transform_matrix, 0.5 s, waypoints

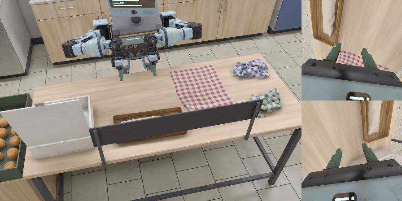R 515 -168 223, 34 1 -94, 94 0 34, 60. L 514 40 223, 34 1 -94, -94 0 -34, 60. Base. Camera 1885 -206 1386, -69 11 -71, 19 98 -3
right matrix: -0.005 0.940 0.340 0.515 1.000 0.002 0.011 -0.168 0.010 0.340 -0.940 0.223; gripper: 0.060
left matrix: 0.006 -0.940 0.342 0.514 -1.000 -0.004 0.006 0.040 -0.005 -0.342 -0.940 0.223; gripper: 0.060
base: 0.000 0.000 0.000

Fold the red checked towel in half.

right matrix: -0.005 0.941 0.340 0.515 1.000 0.002 0.010 -0.168 0.009 0.340 -0.940 0.223
left matrix: 0.006 -0.940 0.342 0.514 -1.000 -0.005 0.006 0.041 -0.004 -0.342 -0.940 0.223
base: -0.020 0.087 0.000
